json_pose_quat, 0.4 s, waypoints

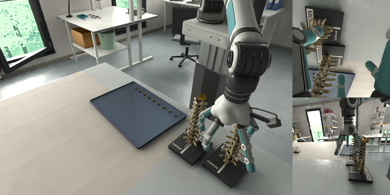R 571 524 192, 0 0 -100, 78 -63 0, 114, tips 0 -65 147, 113 -37 129, 38 53 147, -38 53 147, -113 -36 129. Base. Camera 974 721 626, -45 -68 -59, -83 56 -2
{"arm": {"position": [0.571, 0.524, 0.192], "rotation": [0.001, 0.902, 0.432, 0.000], "gripper": 0.114, "thumb": [0.000, -0.065, 0.147], "index": [0.113, -0.037, 0.129], "middle": [0.038, 0.053, 0.147], "ring": [-0.038, 0.053, 0.147], "little": [-0.113, -0.036, 0.129]}, "base": [0.000, 0.000, 0.000]}

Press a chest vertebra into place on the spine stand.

{"arm": {"position": [0.570, 0.523, 0.147], "rotation": [0.001, 0.902, 0.432, 0.001], "gripper": 0.115}}
